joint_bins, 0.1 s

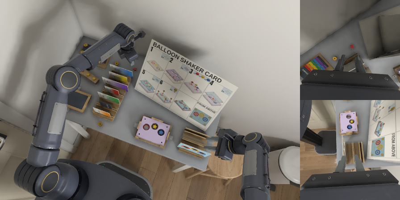R joints 42 30 23 91 -3 66 66, 443 -318 156, -4 49 -87, 100 7 0, 27. L joints 3 69 22 39 140 -75 -18, 686 169 104, 6 -4 -100, -54 -84 1, 30. Torso joints 533. Base. Camera 177 -126 1109, 33 11 -94, 41 -91 4

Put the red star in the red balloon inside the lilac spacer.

128 128 128 128 128 128 128 62 127 134 128 123 127 130 129 70 128 128 128 128
